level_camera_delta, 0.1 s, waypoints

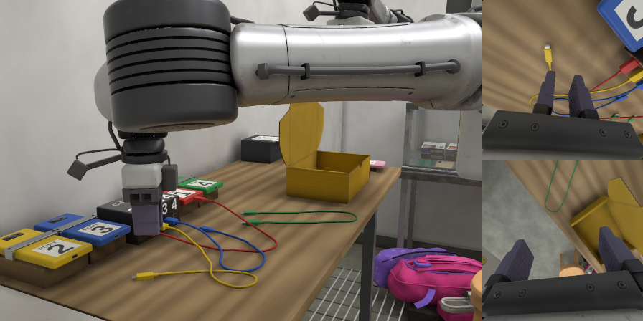R 214 16 977, -19 97 -13, -57 0 82, 94. L -149 248 673, 0 100 0, -2 0 100, 23. Base. Camera 330, 0 21 98, 100 1 0

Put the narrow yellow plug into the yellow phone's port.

R500500500500500500500 L498501474499489500500 B501500500
